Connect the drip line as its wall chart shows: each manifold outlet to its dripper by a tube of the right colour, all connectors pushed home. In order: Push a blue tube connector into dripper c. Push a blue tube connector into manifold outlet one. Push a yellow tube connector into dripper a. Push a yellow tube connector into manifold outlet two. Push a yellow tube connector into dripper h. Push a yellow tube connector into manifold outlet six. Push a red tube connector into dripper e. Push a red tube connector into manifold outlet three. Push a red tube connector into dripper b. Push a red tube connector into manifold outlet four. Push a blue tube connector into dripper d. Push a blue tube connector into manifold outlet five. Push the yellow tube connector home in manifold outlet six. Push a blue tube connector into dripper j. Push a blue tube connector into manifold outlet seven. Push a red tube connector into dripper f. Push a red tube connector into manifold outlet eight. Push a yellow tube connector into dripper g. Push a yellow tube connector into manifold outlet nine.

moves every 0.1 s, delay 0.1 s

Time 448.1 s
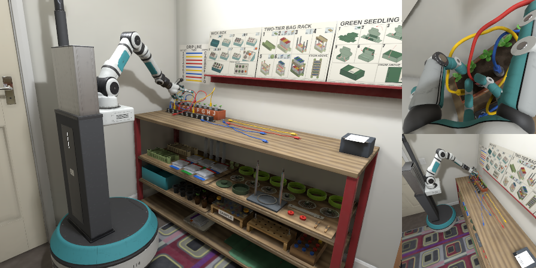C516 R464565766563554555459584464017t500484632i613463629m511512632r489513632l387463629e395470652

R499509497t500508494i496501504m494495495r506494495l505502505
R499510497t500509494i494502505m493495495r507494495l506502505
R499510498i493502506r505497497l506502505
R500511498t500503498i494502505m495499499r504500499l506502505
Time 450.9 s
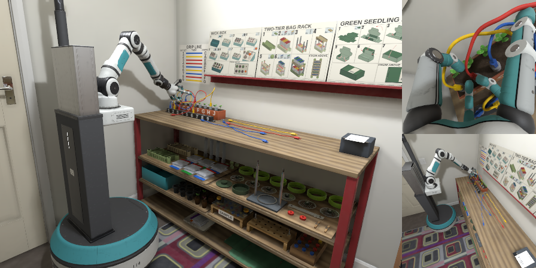C516 R461565763563554555459584464028t500474630i604466637m513517629r489516630l395466636e393468650

R481492479t500497502i507498494m505508504r494507503l493498494
R477489474m506509503l491497492
R475487469i509497492
R473486467m501502501
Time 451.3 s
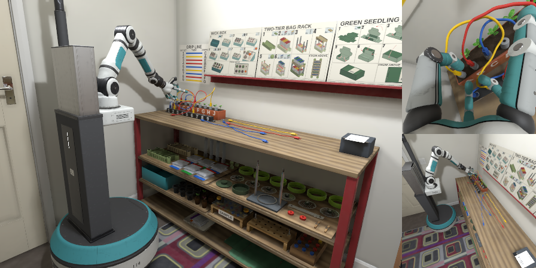C516 R451560752563554555459584464041t500471632i610464632m518524633r483522633l390464632e388460641

R473486466499501501500m499500500l497499497
R477488467497503503500
R483491469495504505500
R491498472492506508500
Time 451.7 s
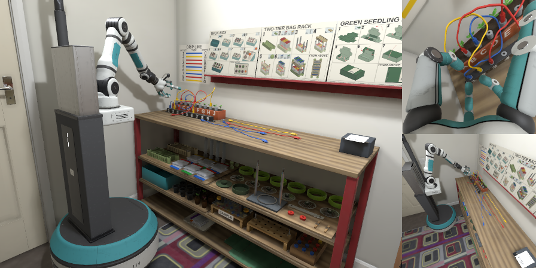C516 R440555739563558551455581463042t500471632i613463629m517524633r483523633l389464631e381453628

R498505474490508510500
R502510476489509512500
R505513477488510514500
R506514477487510515500t500501501m500499500r501500500
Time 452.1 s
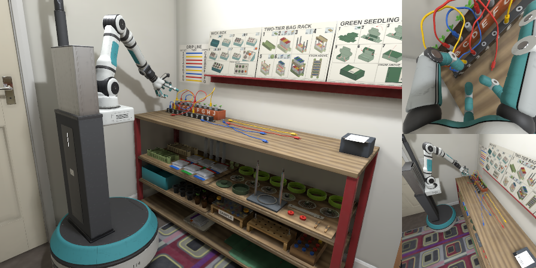C516 R440559728557575533437566459042t500471632i613463629m517524633r483523633l389464631e381452625

R507516478486510517500
R507516480486509519500t500501500
R506517483487508522500
R505515486489507523500
